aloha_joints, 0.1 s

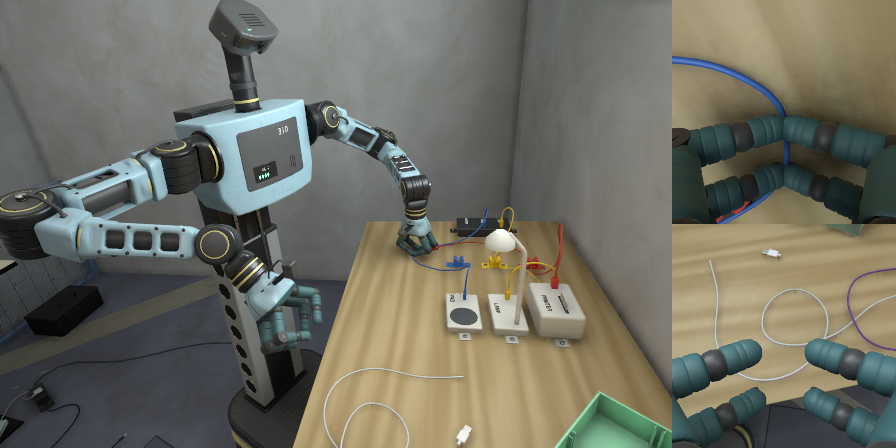R joints 80 91 -95 132 -127 43 -49, 475 -293 168, 65 18 -74, 26 -96 0, 24, tips 19 -20 109, 19 20 109, -19 20 109, -19 -20 109. L joints 11 63 -38 119 53 -82 43, 354 285 -7, 1 1 -100, -100 0 -1, 0, tips 19 5 110, 19 -6 110, -19 -5 110, -19 6 110. Torso joints 735. Base. Camera 860 -629 617, -60 67 -43, 77 62 -11
[0.183, 1.100, -0.664, 2.078, 0.934, -1.439, 0.755, 0.00, 0.019, 0.005, 0.110, 0.019, -0.006, 0.110, -0.019, -0.005, 0.110, -0.019, 0.006, 0.110, 1.389, 1.588, -1.654, 2.310, -2.214, 0.750, -0.856, 0.21, 0.019, -0.020, 0.109, 0.019, 0.020, 0.109, -0.019, 0.020, 0.109, -0.019, -0.020, 0.109, 0.735, 0.000, 0.000, 0.000]

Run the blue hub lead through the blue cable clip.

[0.199, 1.108, -0.651, 2.095, 0.957, -1.465, 0.758, 0.00, 0.019, -0.008, 0.098, 0.019, 0.013, 0.092, -0.019, 0.014, 0.092, -0.019, -0.013, 0.091, 1.389, 1.590, -1.654, 2.311, -2.213, 0.750, -0.857, 0.21, 0.019, -0.020, 0.109, 0.019, 0.020, 0.109, -0.019, 0.021, 0.109, -0.019, -0.020, 0.109, 0.735, 0.000, 0.000, 0.000]
